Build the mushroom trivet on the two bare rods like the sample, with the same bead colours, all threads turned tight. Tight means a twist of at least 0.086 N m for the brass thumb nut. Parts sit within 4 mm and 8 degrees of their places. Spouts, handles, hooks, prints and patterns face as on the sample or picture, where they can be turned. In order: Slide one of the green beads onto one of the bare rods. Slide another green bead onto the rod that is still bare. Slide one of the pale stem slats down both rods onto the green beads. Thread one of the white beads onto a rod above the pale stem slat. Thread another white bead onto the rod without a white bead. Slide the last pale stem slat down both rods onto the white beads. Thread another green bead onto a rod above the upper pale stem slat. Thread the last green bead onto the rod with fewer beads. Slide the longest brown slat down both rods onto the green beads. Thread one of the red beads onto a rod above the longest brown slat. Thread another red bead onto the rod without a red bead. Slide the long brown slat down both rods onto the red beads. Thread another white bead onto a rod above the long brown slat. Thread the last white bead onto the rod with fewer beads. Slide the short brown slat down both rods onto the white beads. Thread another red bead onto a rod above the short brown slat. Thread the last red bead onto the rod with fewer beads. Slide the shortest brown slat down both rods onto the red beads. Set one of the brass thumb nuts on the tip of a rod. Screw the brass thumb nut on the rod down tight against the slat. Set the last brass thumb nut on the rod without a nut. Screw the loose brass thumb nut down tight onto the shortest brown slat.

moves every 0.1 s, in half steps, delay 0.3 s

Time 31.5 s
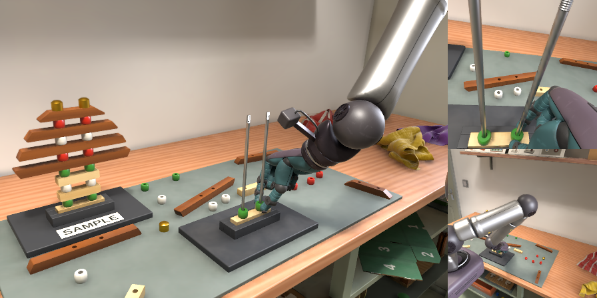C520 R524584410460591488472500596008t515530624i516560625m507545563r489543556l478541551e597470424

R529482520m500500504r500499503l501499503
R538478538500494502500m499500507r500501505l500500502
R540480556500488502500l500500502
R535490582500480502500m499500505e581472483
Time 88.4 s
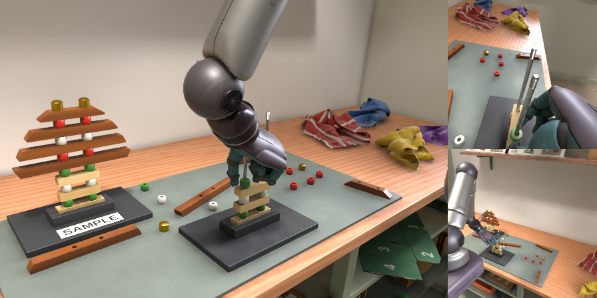C520 R515568400482591539591500541017t515525625i515569626m506544569r490540562l479540556e536443369

R528378481500466500500m500500502l500500501
R526366491500462500500m500500502l500500501
R515374507500464500500m500500502
R499390524500466500500
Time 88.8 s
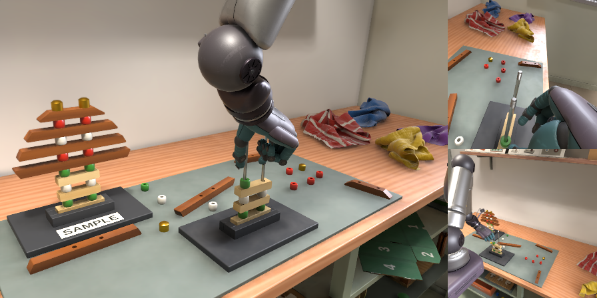C520 R517556397479591536587500550017t515524625i515569626m506544571r490540565l479539558e543434366

R472416550500468500500m500500501
R446438573502466500500m500500501
R424460591502462500500
R411478603502460500500
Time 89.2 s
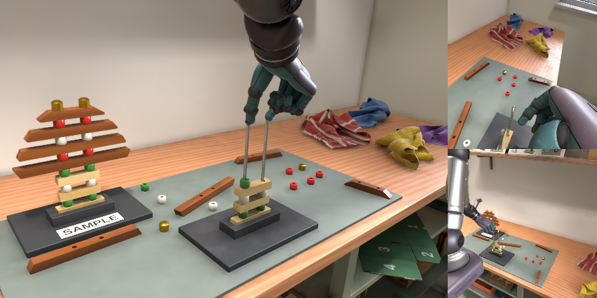C520 R518537398472591531575501566017t515524625i515569626m506544573r490540566l479539559e561419360

R404496608500458500500
R402512610500458500500
R403534606500458502500
R406554600502458502500e443558563
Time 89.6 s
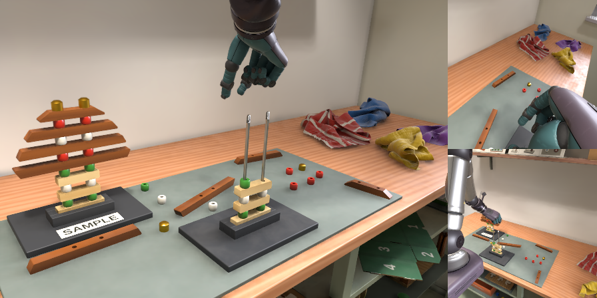C520 R506530412466591525560500580017t515524625i515569626m506544574r490540566l479539559e566418362

R412578589502458502500
R418594578502456502500
R426610568500456502500
R434620559500456502500
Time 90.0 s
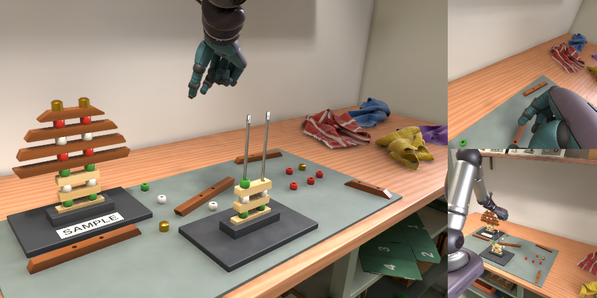C520 R490536428462591516541501591017t515524625i515569626m506544574r490540566l479539559e560424372

R440630550500458502500
R445636543500458500500
R452640538500458500500
R458640531500458500500
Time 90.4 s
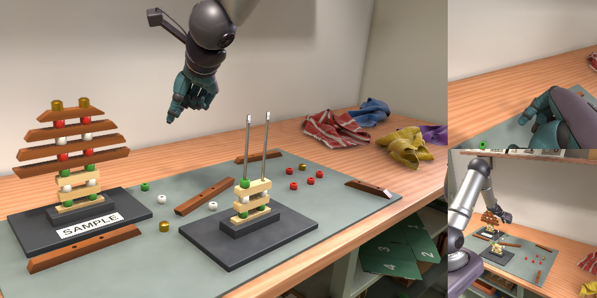C520 R478552439459591507518500598017t515524625i515569626m506544574r490540566l479539559e550437382

R467626524500464502500
R475604516500470502500
R484568509
R493536503500490502500
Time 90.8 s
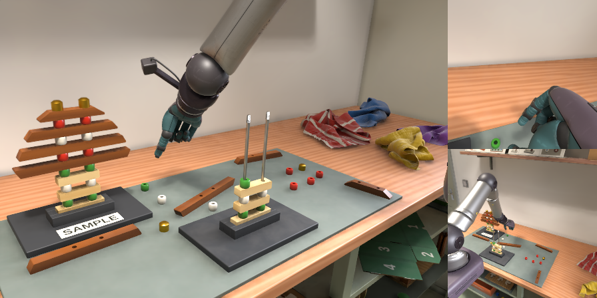C520 R469574445459591498495500600017t515524625i515569626m506544574r490540566l479539559e542455392

hold
hold
hold
hold
